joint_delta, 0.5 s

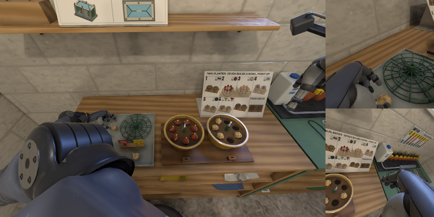R joints 98 20 -70 97 -116 102 -111, 553 -27 462, 0 0 -100, 100 0 0, 96, tips 15 -12 123, 21 106 124, 4 106 125, -13 107 122, -28 104 102. L joints -46 34 50 84 -72 54 140, 237 591 64, 28 -42 -86, -92 -36 -13, 24, tips 15 -20 125, 15 -74 126, 6 -43 74, -10 -40 66, -21 -39 59. Torso joints 848. Base. Head 43 47. Camera 108 55 699, 49 46 -74, 68 -73 0

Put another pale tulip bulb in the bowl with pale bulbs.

R499501500502500500501500 L577561465320594652520501t500500500i500501500m500500500r500500500l500500500 B500500500
